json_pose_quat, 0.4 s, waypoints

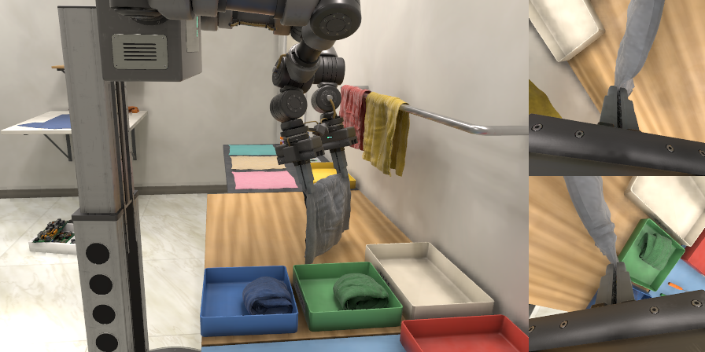R 424 -128 206, 25 -19 -95, 75 -58 32, 3. L 533 15 206, 24 -18 -95, -75 59 -30, 3. Base. Camera 300 -1165 537, 1 96 -28, 100 -1 1
{"right": {"position": [0.424, -0.128, 0.206], "rotation": [0.143, 0.887, 0.433, 0.072], "gripper": 0.003}, "left": {"position": [0.533, 0.015, 0.206], "rotation": [0.068, -0.432, 0.889, -0.137], "gripper": 0.003}, "base": [0.000, 0.000, 0.000]}

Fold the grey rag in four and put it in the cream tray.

{"right": {"position": [0.405, -0.113, 0.181], "rotation": [0.143, 0.887, 0.434, 0.073], "gripper": 0.000}, "left": {"position": [0.514, 0.029, 0.181], "rotation": [0.067, -0.432, 0.888, -0.141], "gripper": 0.001}}
